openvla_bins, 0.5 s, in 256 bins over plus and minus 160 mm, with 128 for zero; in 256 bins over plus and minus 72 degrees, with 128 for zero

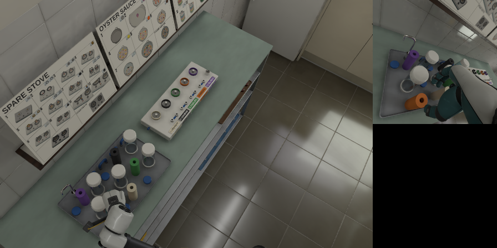R -281 320 1294, -7 51 86, -39 -81 45, 49, tips 15 15 124, 23 79 125, 6 79 125, -10 40 66, -22 39 59. Base. Camera 1485, 8 -51 -86

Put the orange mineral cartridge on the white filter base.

128 144 154 126 138 145 133 128 128 128 128 128 128 128 128 128 128 128 128 128 128 128 128 128 128
